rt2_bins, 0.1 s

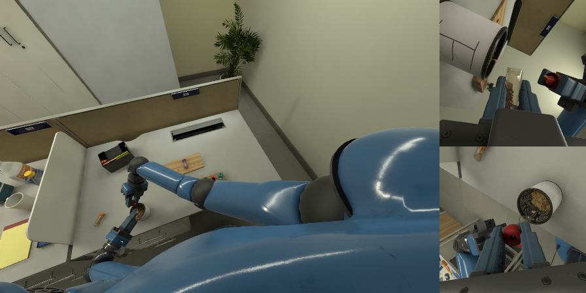R 414 305 180, -30 51 -81, 37 -72 -59, 26. L 366 319 118, 74 -67 -11, 23 10 97, 22. Base. Camera 98 -24 922, 53 -19 -83, -33 -94 0

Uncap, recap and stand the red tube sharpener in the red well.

0 128 128 128 128 128 128 207 130 129 128 99 154 131 218 128 128 128
